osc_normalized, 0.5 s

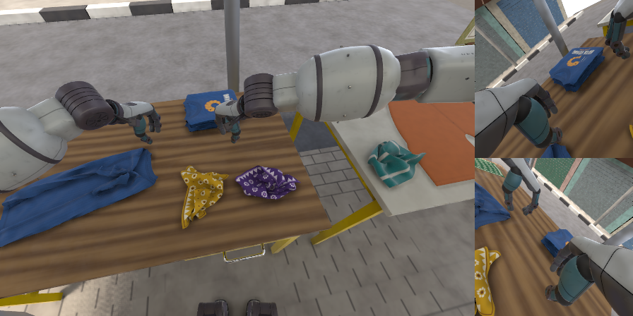R 642 29 901, 0 -1 -100, 80 60 0, 33, tips 22 31 153, 30 85 154, 6 85 155. L 645 308 899, 1 1 -100, -99 16 0, 34, tips 21 -31 153, 30 -85 154, 6 -85 154. Base. Head 0 56. Camera 197 0 1406, 56 0 -83, 0 -100 0

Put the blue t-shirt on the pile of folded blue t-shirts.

[-0.210, 0.395, 0.001, 0.003, -0.002, 0.513, 0.44, 0.000, 0.000, 0.000, 0.000, 0.000, 0.000, 0.000, 0.000, 0.000, -0.032, 0.113, 0.002, 0.000, -0.001, -0.380, 0.43, 0.000, 0.000, 0.000, 0.000, 0.000, 0.000, 0.000, 0.000, 0.000, 0.001, -0.002, 0.000, 0.000, 0.000]
